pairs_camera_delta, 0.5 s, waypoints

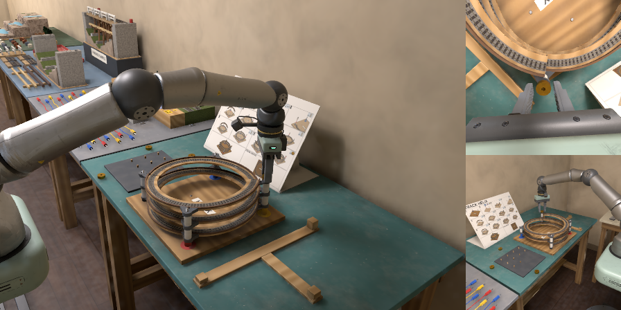R 93 52 1125, -3 90 44, -8 -44 89, 34. Base. Camera 691, 3 -89 -45

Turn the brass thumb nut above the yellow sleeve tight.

position x=+0 y=+0 z=+0 rotation rx=+0.0 ry=+0.1 rz=+0.0 grip=-34 | base forward=+0 left=+0 turn_left=+0.0
